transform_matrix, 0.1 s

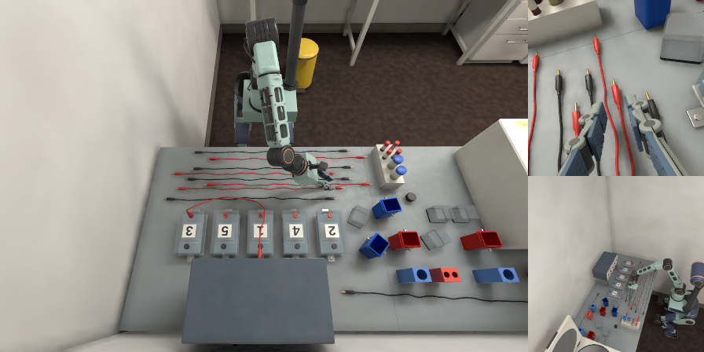R 510 252 54, 0 70 -71, 100 -1 0, 27. Base. Camera 887 5 889, -44 0 -90, 0 100 0
matrix: 0.003 1.000 0.004 0.510 0.709 -0.005 0.705 0.252 0.705 0.001 -0.709 0.054; gripper: 0.027
base: 0.000 0.000 0.000

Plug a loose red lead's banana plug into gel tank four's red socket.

matrix: 0.003 1.000 0.004 0.511 0.709 -0.005 0.705 0.260 0.705 0.001 -0.709 0.049; gripper: 0.024
